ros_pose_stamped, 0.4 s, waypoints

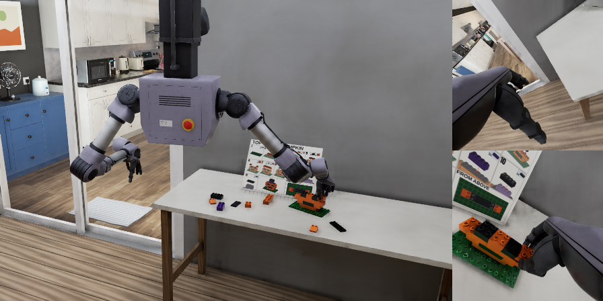R 423 -609 90, 1 1 -100, 89 -46 0, 25, tips 15 27 124, 22 67 125, 5 67 125, -12 42 56, -28 40 51. L 330 350 147, 0 0 -100, -100 0 0, 96, tips 15 12 123, 26 -105 124, 5 -106 125, -16 -106 122, -40 -102 103. Base. Camera -1572 -456 929, 94 16 -30, 18 -98 2
right_pose: {position: {x: 0.4233, y: -0.6086, z: 0.0901}, orientation: {x: -0.854, y: -0.520, z: -0.007, w: 0.004}}
right_gripper: {position: 0.0253}
right_thumb: {thumb_x: 0.0149, thumb_y: 0.0268, thumb_z: 0.1242}
right_index: {index_x: 0.0223, index_y: 0.0673, index_z: 0.1254}
right_middle: {middle_x: 0.0050, middle_y: 0.0670, middle_z: 0.1251}
right_ring: {ring_x: -0.0117, ring_y: 0.0422, ring_z: 0.0562}
right_little: {little_x: -0.0277, little_y: 0.0398, little_z: 0.0513}
left_pose: {position: {x: 0.3301, y: 0.3496, z: 0.1473}, orientation: {x: -0.707, y: 0.707, z: 0.000, w: 0.001}}
left_gripper: {position: 0.0960}
left_thumb: {thumb_x: 0.0150, thumb_y: 0.0120, thumb_z: 0.1231}
left_index: {index_x: 0.0259, index_y: -0.1054, index_z: 0.1244}
left_middle: {middle_x: 0.0050, middle_y: -0.1062, middle_z: 0.1253}
left_ring: {ring_x: -0.0161, ring_y: -0.1064, ring_z: 0.1217}
left_little: {little_x: -0.0397, little_y: -0.1020, little_z: 0.1032}
base: {forward: 0.0000, left: 0.0000, turn_left: 0.000}

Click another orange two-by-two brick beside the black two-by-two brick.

right_pose: {position: {x: 0.4226, y: -0.6075, z: 0.0812}, orientation: {x: -0.854, y: -0.520, z: -0.007, w: 0.004}}
right_gripper: {position: 0.0104}
right_thumb: {thumb_x: 0.0190, thumb_y: 0.0601, thumb_z: 0.1110}
right_index: {index_x: 0.0203, index_y: 0.0490, index_z: 0.1194}
right_middle: {middle_x: 0.0050, middle_y: 0.0487, middle_z: 0.1173}
right_ring: {ring_x: -0.0116, ring_y: 0.0422, ring_z: 0.0561}
right_little: {little_x: -0.0273, little_y: 0.0394, little_z: 0.0516}
left_pose: {position: {x: 0.3301, y: 0.3497, z: 0.1473}, orientation: {x: -0.708, y: 0.707, z: 0.000, w: 0.000}}
left_thumb: {thumb_x: 0.0150, thumb_y: 0.0119, thumb_z: 0.1231}
base: {forward: 0.0000, left: -0.0002, turn_left: 0.000}
